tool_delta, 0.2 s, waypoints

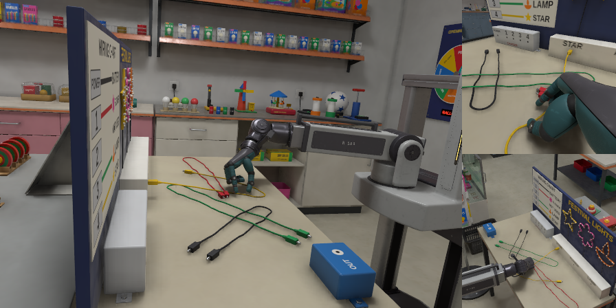R 58 340 1007, 22 82 -53, -92 -1 -40, 12, tips 15 26 122, 15 69 123, 6 36 87, -8 32 78, -18 32 70. Base. Camera 363, 2 23 97, 100 -7 0

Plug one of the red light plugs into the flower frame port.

R494504481500500501488t501510497i501488498m500499498r500500499l501500500
